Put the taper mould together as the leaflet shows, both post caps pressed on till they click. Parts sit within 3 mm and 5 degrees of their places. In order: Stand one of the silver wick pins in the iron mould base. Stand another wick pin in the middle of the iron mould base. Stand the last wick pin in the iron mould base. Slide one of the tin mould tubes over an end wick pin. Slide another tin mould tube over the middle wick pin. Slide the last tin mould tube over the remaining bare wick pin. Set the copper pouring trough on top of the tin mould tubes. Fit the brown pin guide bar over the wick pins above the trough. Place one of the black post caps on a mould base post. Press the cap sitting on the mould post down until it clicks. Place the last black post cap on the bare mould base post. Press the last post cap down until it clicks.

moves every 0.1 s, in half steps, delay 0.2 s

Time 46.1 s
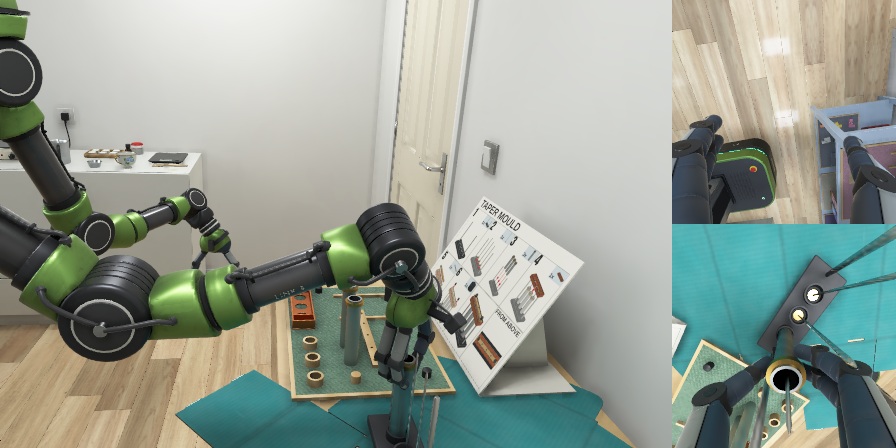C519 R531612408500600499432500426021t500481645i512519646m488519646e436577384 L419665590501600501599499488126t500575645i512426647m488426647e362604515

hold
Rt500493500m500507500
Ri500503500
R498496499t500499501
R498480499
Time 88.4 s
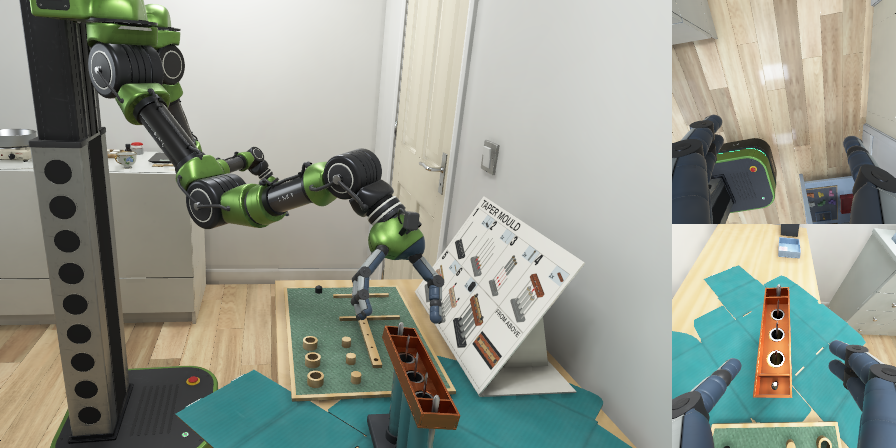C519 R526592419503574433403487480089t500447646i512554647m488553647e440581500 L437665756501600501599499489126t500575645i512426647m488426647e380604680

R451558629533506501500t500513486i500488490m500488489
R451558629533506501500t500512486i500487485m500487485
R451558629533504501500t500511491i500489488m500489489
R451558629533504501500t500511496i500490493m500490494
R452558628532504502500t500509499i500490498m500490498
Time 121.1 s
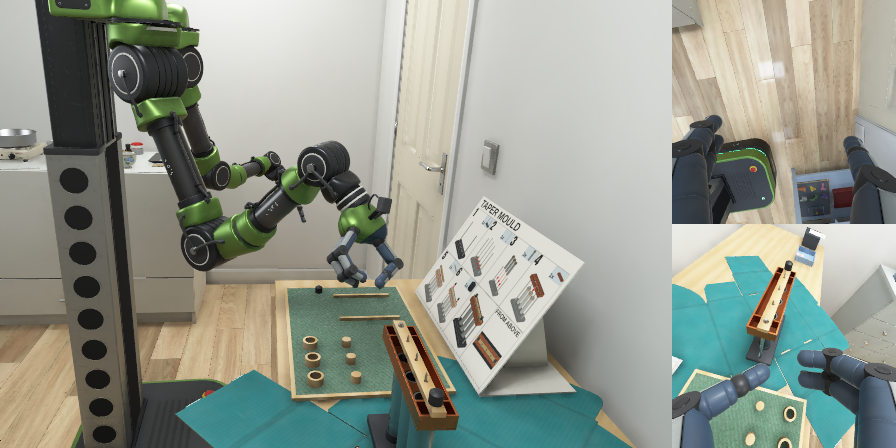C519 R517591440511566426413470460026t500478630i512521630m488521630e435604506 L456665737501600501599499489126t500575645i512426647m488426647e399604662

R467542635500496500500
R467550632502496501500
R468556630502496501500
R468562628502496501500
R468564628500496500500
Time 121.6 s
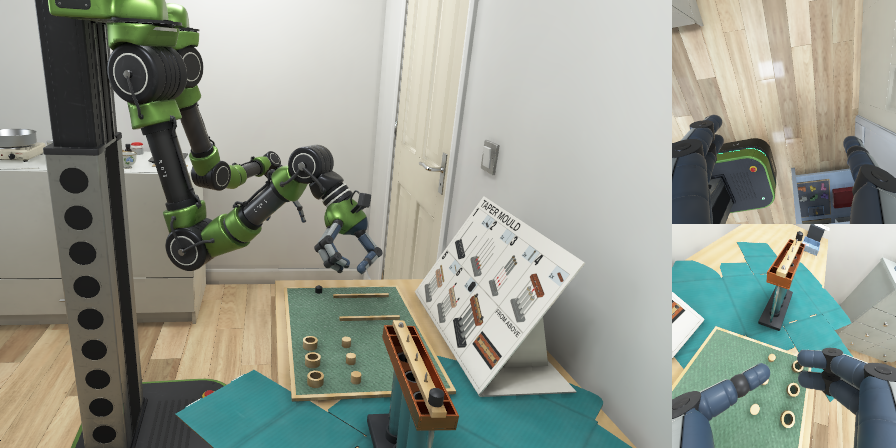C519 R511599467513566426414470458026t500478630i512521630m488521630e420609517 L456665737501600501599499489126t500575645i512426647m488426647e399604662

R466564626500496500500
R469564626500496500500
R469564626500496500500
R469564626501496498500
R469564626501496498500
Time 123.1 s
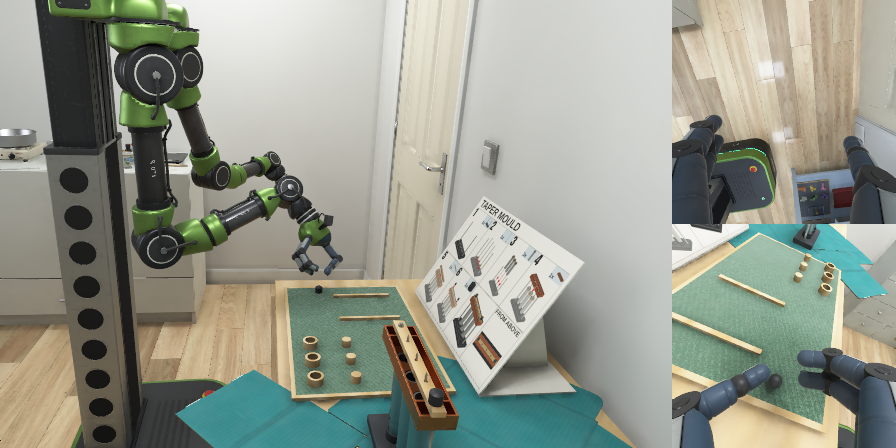C519 R496633534518566427418470452026t500478630i512521630m488521630e402611521 L456665737501600501599499489126t500575645i512426647m488426647e399604662

hold
R498500499
hold
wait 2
R500500497
R499500494
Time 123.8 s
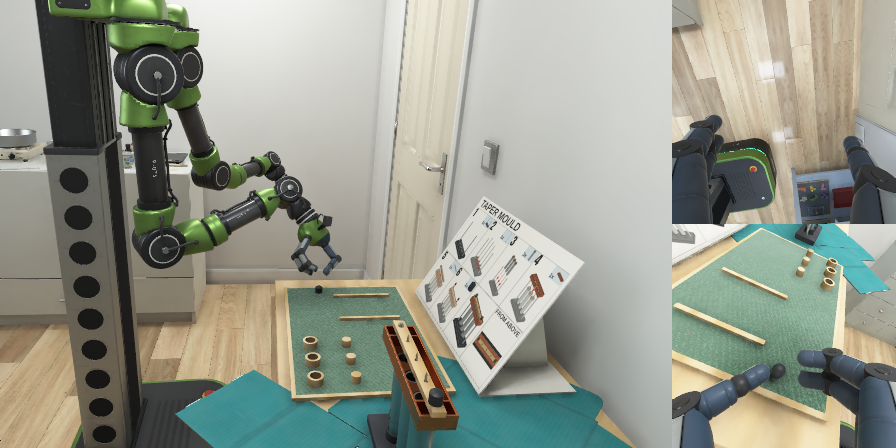C519 R496633536518566427418470452026t500478630i512521630m488521630e402611521 L456665737501600501599499489126t500575645i512426647m488426647e399604662

hold
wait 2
R500502497
R499514494
R503528490
R504542485
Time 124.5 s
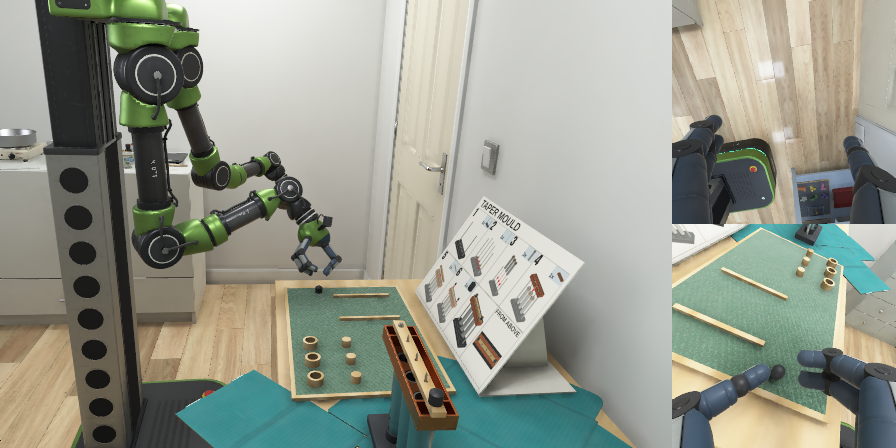C519 R496633535518566427418470452026t500478630i512521630m488521630e402611521 L456665737501600501599499489126t500575645i512426647m488426647e399604662

R504548482
R502546484
R501538486
hold
R499512494
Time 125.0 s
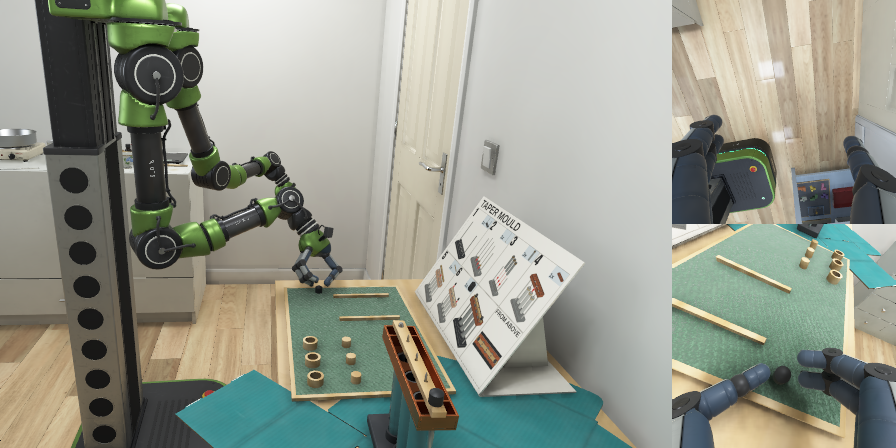C519 R497641533518566427418469452026t500478630i512521630m488521630e400611520 L456665737501600501599499489126t500575645i512426647m488426647e399604662

hold
hold
Rt500498501
Rt500504501i500495500m500495500
hold
hold
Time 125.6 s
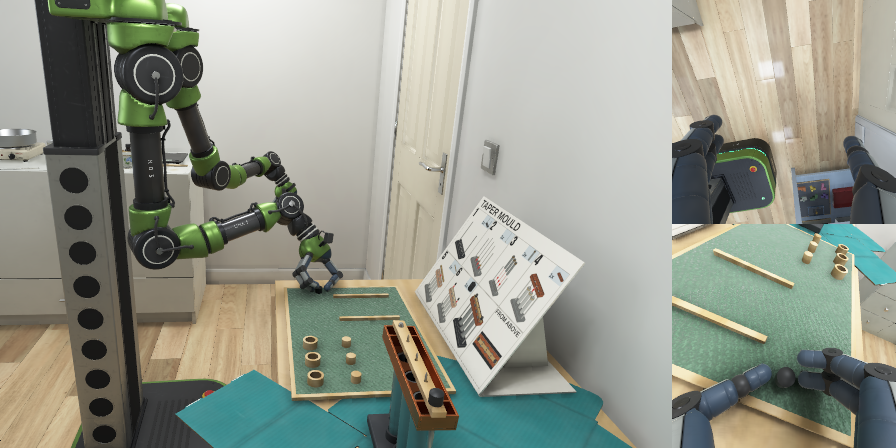C519 R498643532518566428418470452023t500480629i512520630m488520630e400611520 L456665737501600501599499489126t500575645i512426647m488426647e399604662

Rt500504501i500495500m500495500
Rt500504500i500495500m500495500
Rt500499500m500500501
Rt500498500i500495500m500501500
Ri500495500
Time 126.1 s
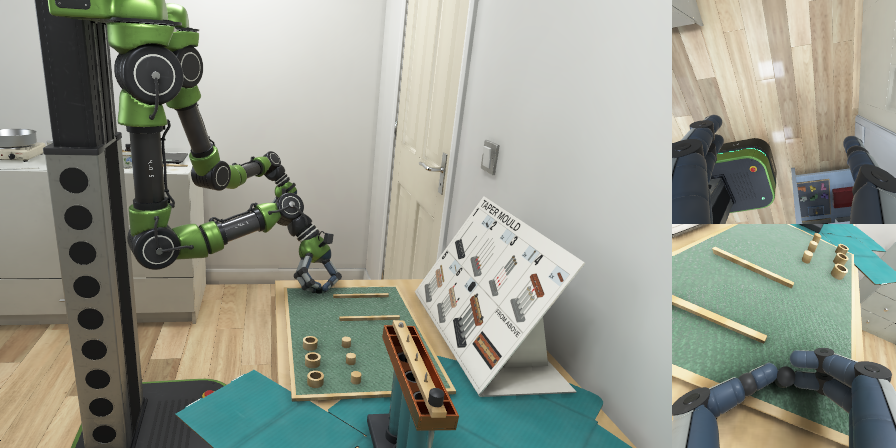C519 R497643532518566427418470452011t500485629i512513630m488515631e400611519 L456665737501600501599499489126t500575645i512426647m488426647e399604662

Ri500495500
Rt500499501i500495500
Ri500495500
Rt500501500i500500499m500498499
Rt500504498i500499498m500496498
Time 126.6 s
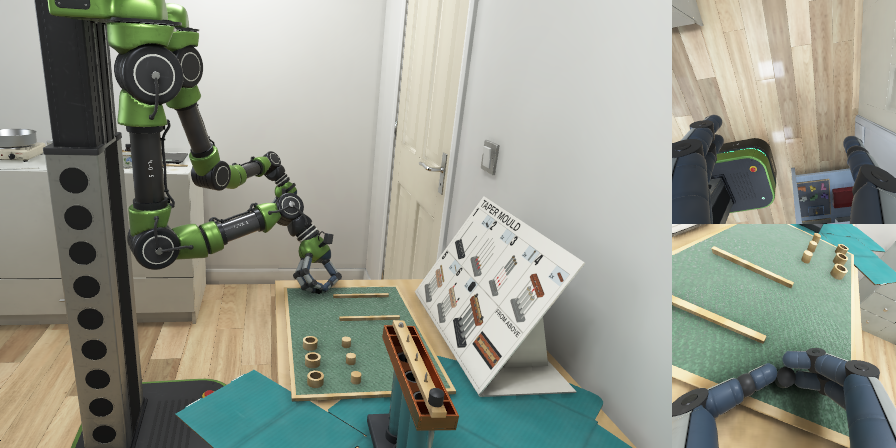C519 R497643532518566427418470452009t500485628i512506631m488516631e399611519 L456665737501600501599499489126t500575645i512426647m488426647e399604662

Rt500506497i500498497m500494497
hold
Ri500498499m500494498
Rt500503499m500493498
Ri500499500
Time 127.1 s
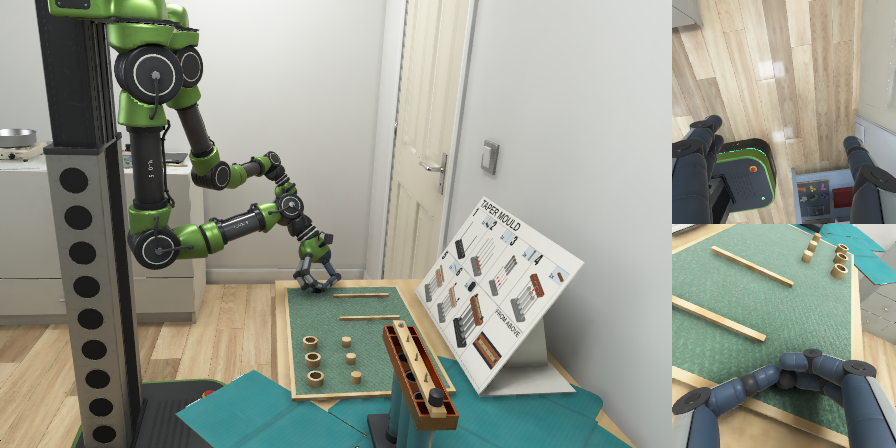C519 R497644532518566427418469452005t500488627i512504628m488516630e399611519 L456665737501600501599499489126t500575645i512426647m488426647e399604662

hold
hold
R498484499
R499466494
R503444480t500503499
R510430459t500501500i500502501m500495498
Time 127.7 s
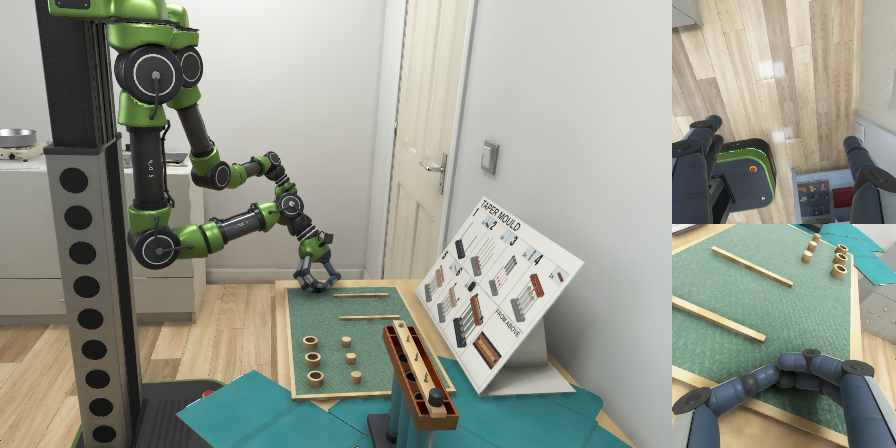C519 R497641532518566427418470452005t500487628i512503628m488515631e400611520 L456665737501600501599499489126t500575645i512426647m488426647e399604662

R520428429t500500501i500502502m500496499
R528432404m500496498
R532436385
R534438377t500502499
R534440374
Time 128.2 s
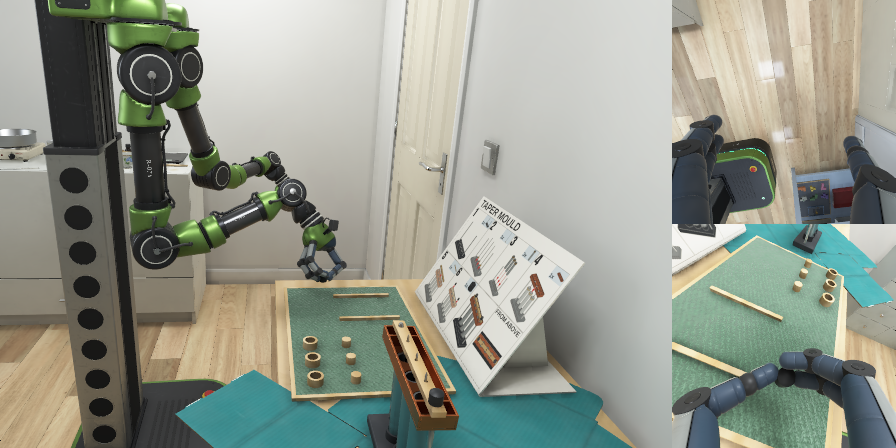C519 R501629519518567428418470452007t500486629i512505629m488515631e400611520 L456665737501600501599499489126t500575645i512426647m488426647e399604662

R535440372t500504498i500499500
R535438372m500496499
R537438373t500503499
R535440372t500502499
R536442371
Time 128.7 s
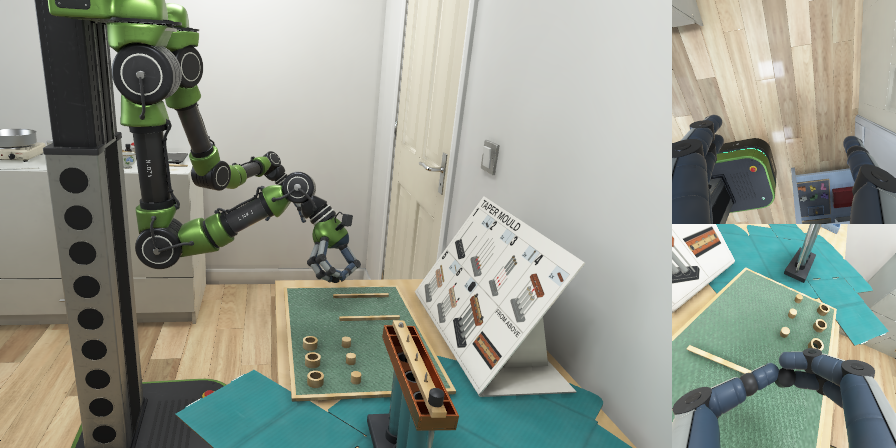C519 R509616492518567428418470452006t500487629i512504629m488515631e406611521 L456665737501600501599499489126t500575645i512426647m488426647e399604662

R538446369i500501500
R536450368
R537456366
R537460366
R539464365
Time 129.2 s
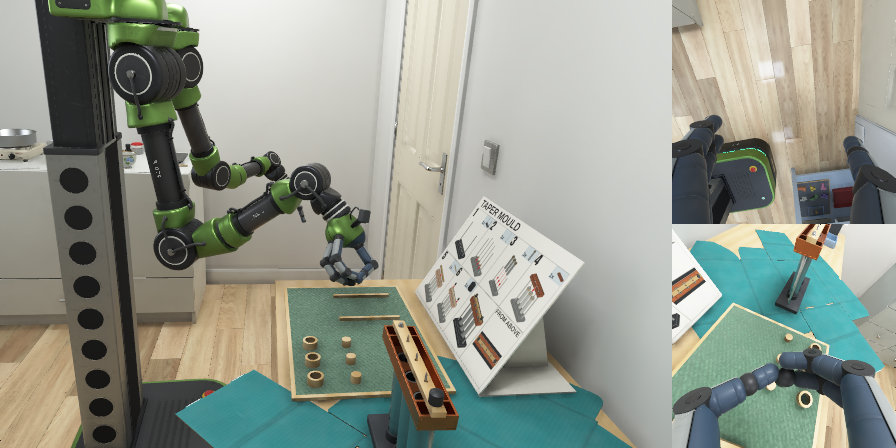C519 R516607469518567428418470452006t500487629i512505629m488515631e419609517 L456665737501600501599499489126t500575645i512426647m488426647e399604662

R537466363
R537466363i500499500
R537468363
R537468366t500503498
R536470371
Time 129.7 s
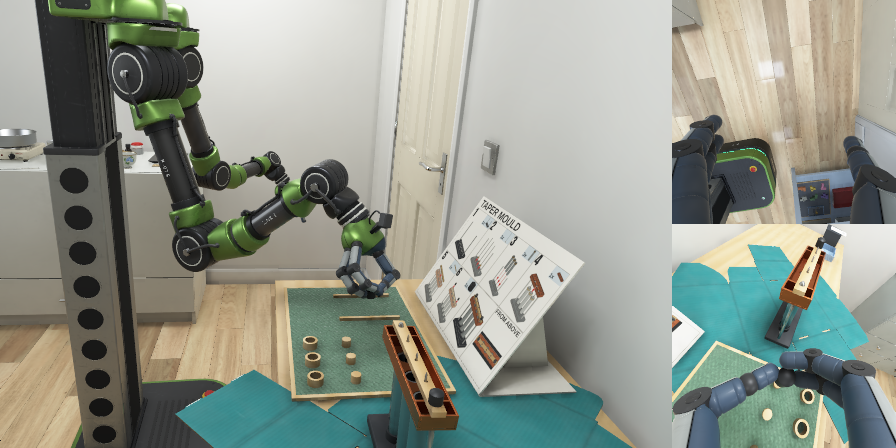C519 R523601443518567428418469452006t500487629i512504629m488515631e433604506 L456665737501600501599499489126t500575645i512426647m488426647e399604662

R532472382
R527476399t500503498i500499499m500494497
R521480419t500504498
R515484440t500502500i500501500m500495498
R509490463t500501500
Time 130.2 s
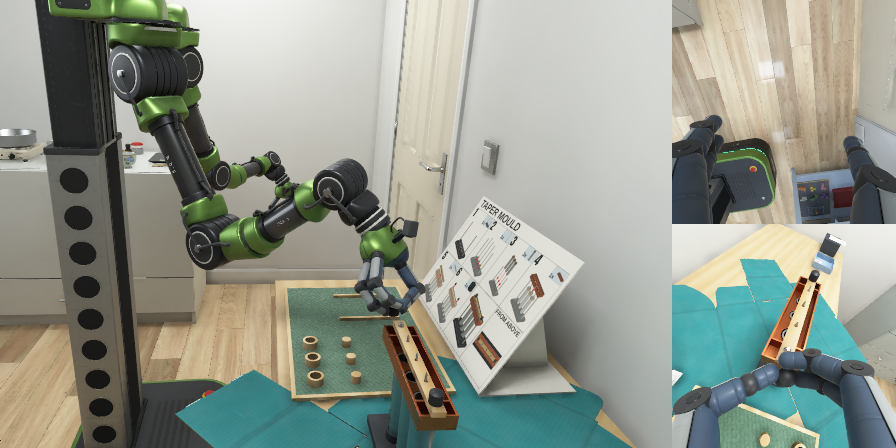C519 R530596420518567428418469452005t500487628i512503629m488515631e443597493 L456665737501600501599499489126t500575645i512426647m488426647e399604662

R502494481
R501496493m500496498
hold
hold
hold
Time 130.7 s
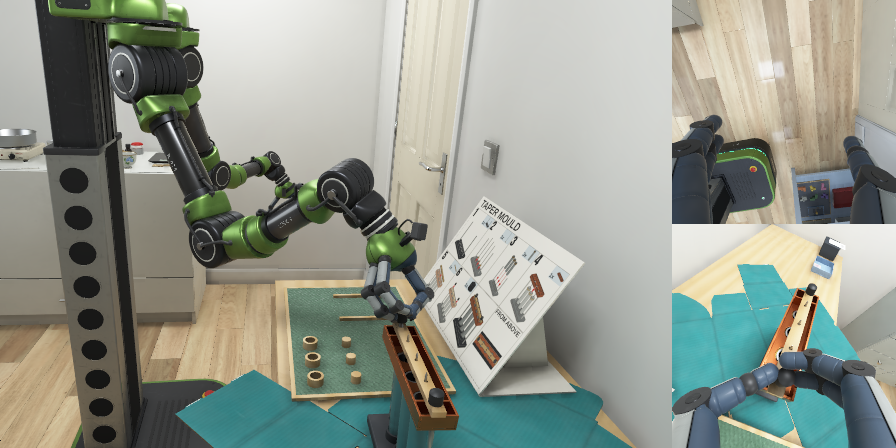C519 R531595415518566427418470452006t500486629i512505629m488515631e445595491 L456665737501600501599499489126t500575645i512426647m488426647e399604662

hold
hold
R496498502
hold
hold
R499498502
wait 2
R498502499
R497506500501500498500
R497510500
R497512500
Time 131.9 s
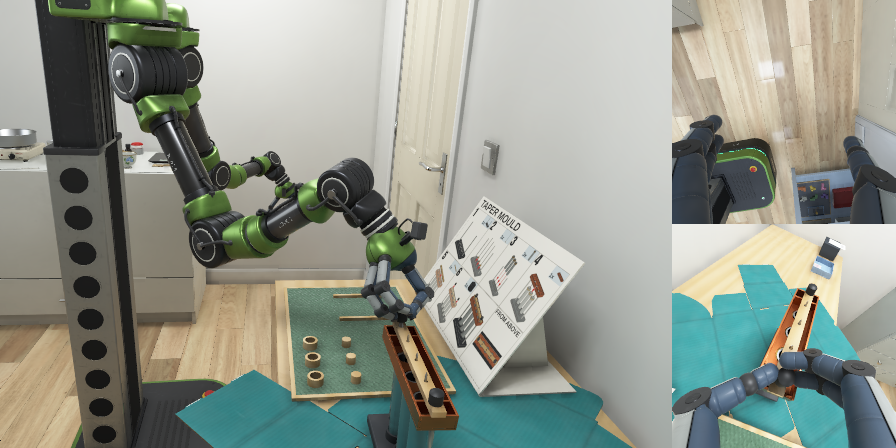C519 R531595416518566427418470452006t500486629i512505629m488515631e445595491 L456665737501600501599499489126t500575645i512426647m488426647e399604662

R497514500
R497514500
R497512500
hold
Rt500503498i500499500
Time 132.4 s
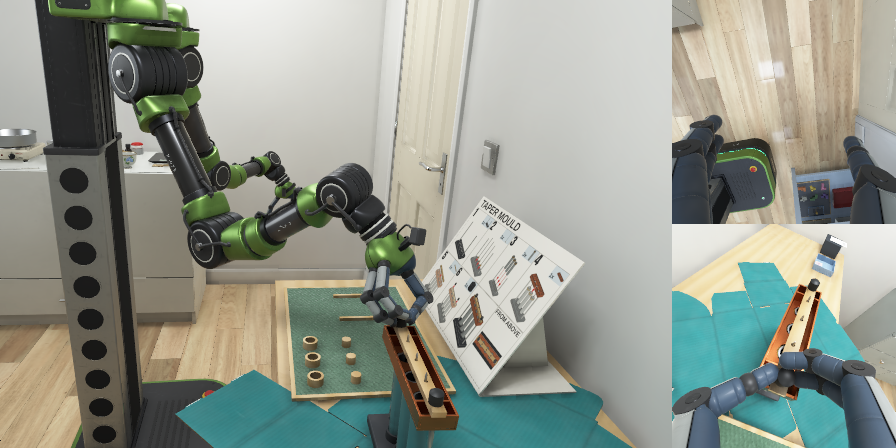C519 R531597416518567428418470452006t500486629i512505629m488515631e444596491 L456665737501600501599499489126t500575645i512426647m488426647e399604662

R498498499t500504498m500496498
Rm500495498
hold
hold
Ri500499499
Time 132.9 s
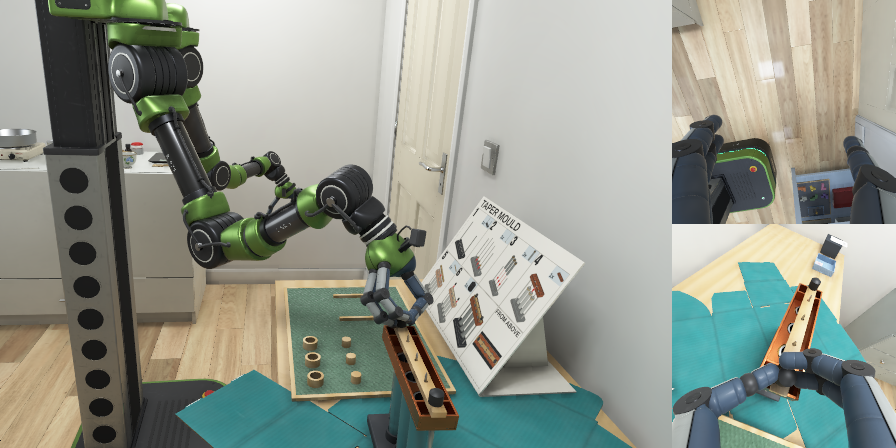C519 R531597416518567428418470452005t500487628i512504629m488514631e444596491 L456665737501600501599499489126t500575645i512426647m488426647e399604662

hold
Rt500503499m500496499
R497500500t500501499i500500501m500498499
Rt500499500i500501501m500501500
Rt500498500i500503501m500502500
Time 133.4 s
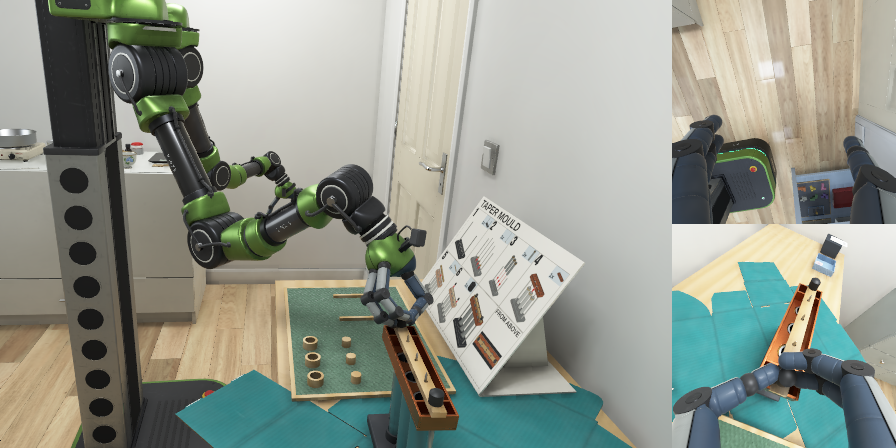C519 R531597416518567428418470452005t500487628i512504629m488515631e444596491 L456665737501600501599499489126t500575645i512426647m488426647e399604662

Rt500497500i500504500m500503500
Rt500496500i500505500m500504500
Rt500492500i500515500m500507499
Rt500495501i500517501
Rm500501500
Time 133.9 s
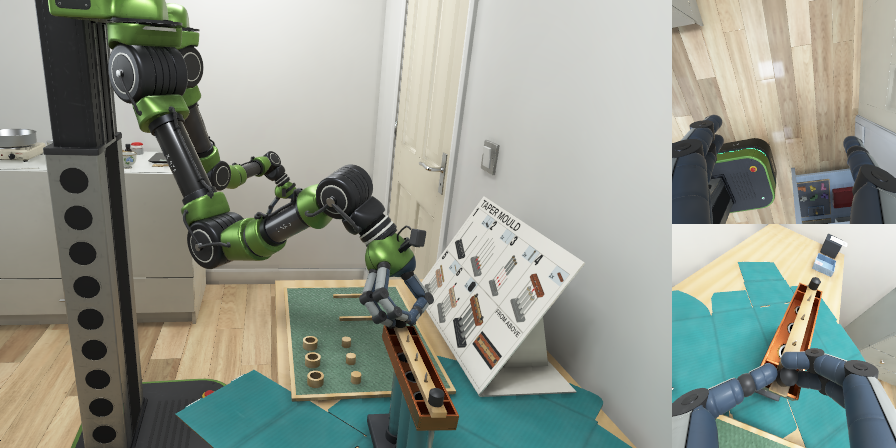C519 R531597416518567428418470452013t500483628i512508629m488518631e444596491 L456665737501600501599499489126t500575645i512426647m488426647e399604662

Rt500499501i500505501m500499500
R497496500
R497486500i500498500
R496474499
R490466497i500499500
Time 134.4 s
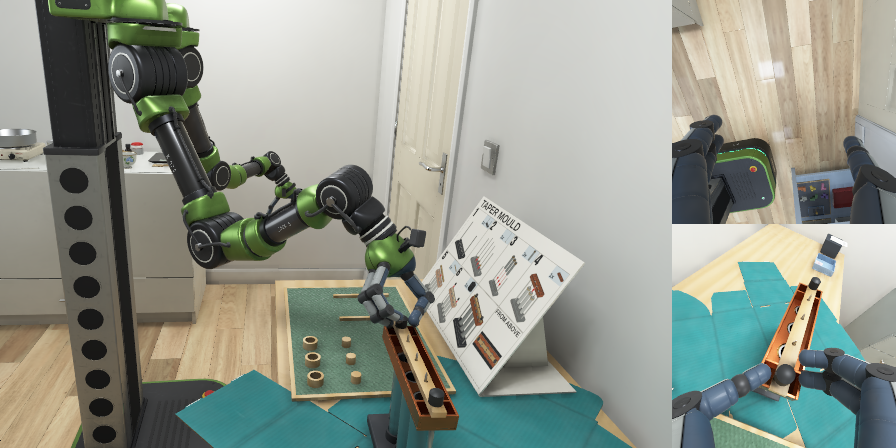C519 R531597416518567428418470452025t500479630i512521630m488521631e444596491 L456665737501600501599499489126t500575645i512426647m488426647e399604662

R479464494
R472474493
R469484494
R474494494
hold
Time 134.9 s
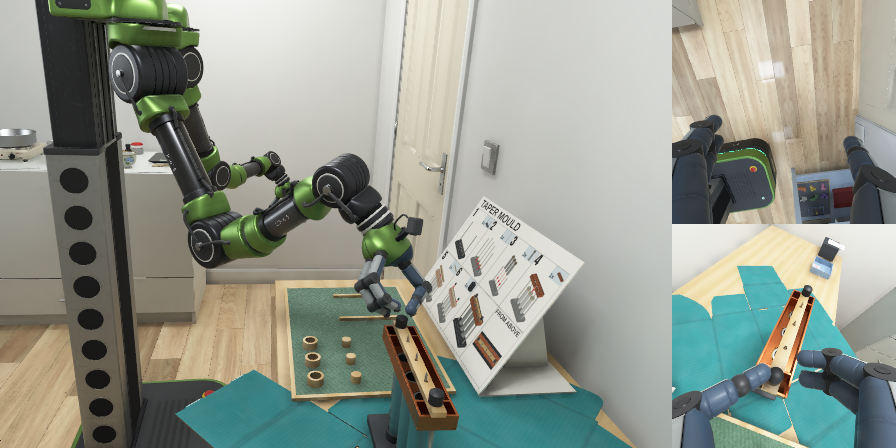C519 R528592415519567428418470451025t500479630i512521630m488521631e444595490 L456665737501600501599499489126t500575645i512426647m488426647e399604662

hold
hold
hold
R497502500
R497506500
R496508499
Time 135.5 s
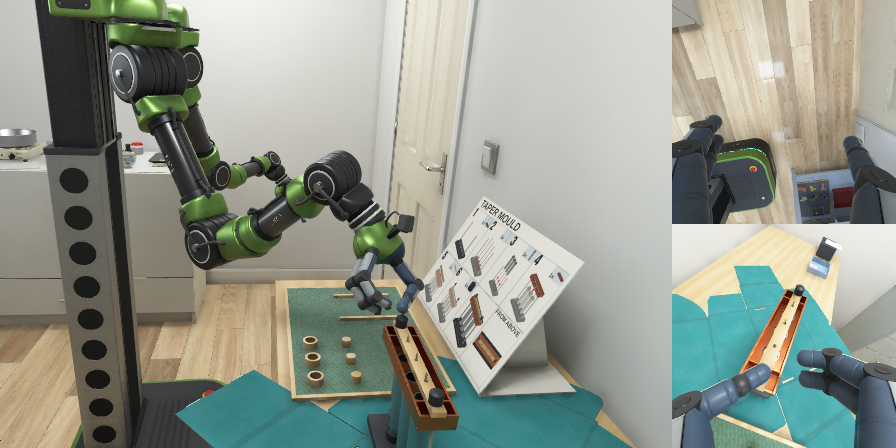C519 R526592415518567428418470452025t500479630i512521630m488521631e443596490 L456665737501600501599499489126t500575645i512426647m488426647e399604662

R497510498
R497512498
R497516498
R497520498
R497522498t500498501
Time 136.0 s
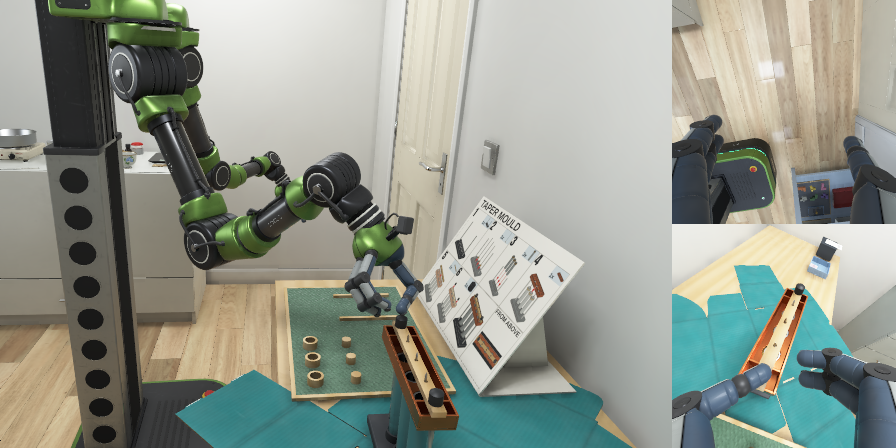C519 R526592415519566428418471452024t500480629i512521630m488521631e443596490 L456665737501600501599499489126t500575645i512426647m488426647e399604662

R497526498t500497502
R495528496
R495530496502500504500t500495503
Rt500494504
R500502497500500500500t500493505
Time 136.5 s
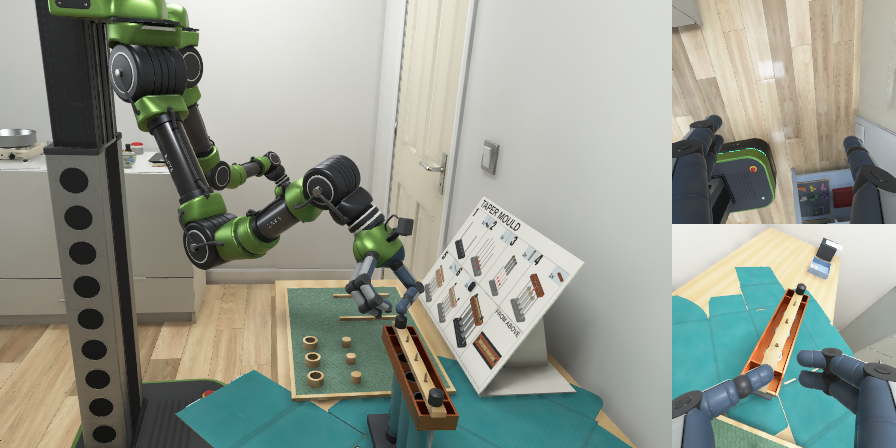C519 R526593415520566427417472452022t500482627i512521630m488521631e442597491 L456665737501600501599499489126t500575645i512426647m488426647e399604662

Rt500492505
Rt500492505
Rt500492505
hold
Rt500492504
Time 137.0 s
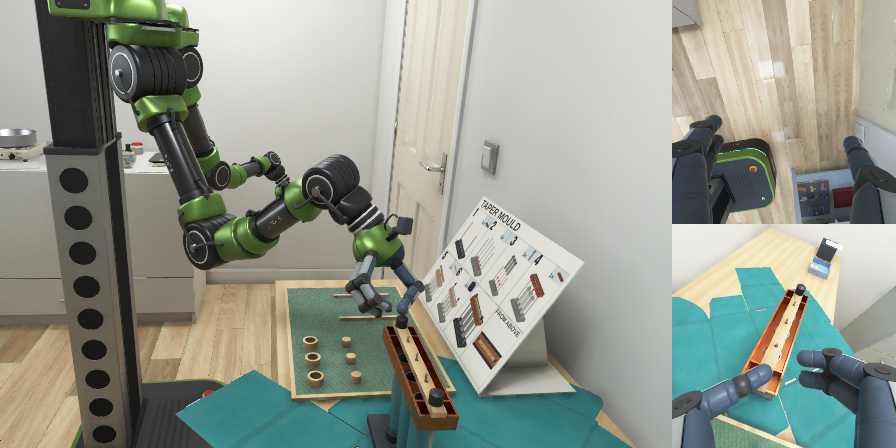C519 R526592415520566428417472452024t500480629i512521630m488521631e442597491 L456665737501600501599499489126t500575645i512426647m488426647e399604662

Rt500497503i500499500m500498500
R497502498500498500500t500504500i500495500m500495500
R492492501501494498500t500505500m500495500
R474502507504482495500t500506500i500495500m500495500
R454518517506470489500t500506500i500495500m500495500
R434544525508454483500t500506499i500495500m500495500
